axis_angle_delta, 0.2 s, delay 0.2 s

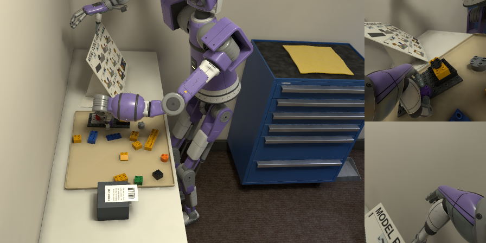R 475 -275 1206, 39 0 -92, 92 0 39, 96, tips 15 -12 123, 21 106 124, 4 106 125, -13 107 122. L 473 19 873, -5 -1 -100, 36 93 -3, 15, tips 17 -26 106, 17 -67 107, 6 -44 65, -11 -42 57. Base. Camera 905 1318 1990, -42 -66 -62, -88 46 11

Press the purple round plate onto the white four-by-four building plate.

right position: 0.0 0.0 0.0; thumb: 0.0 0.0 0.0; ring: 0.0 0.0 0.0
left position: -0.4 -0.2 -0.4; rotation: 0.77 0.61 0.16 0.6; gripper: 0.0; thumb: 0.1 -0.2 -0.1; index: 0.1 0.6 -0.1; middle: 0.0 0.0 0.0; ring: 0.0 0.1 0.0
base: 0.0 0.0 0.0
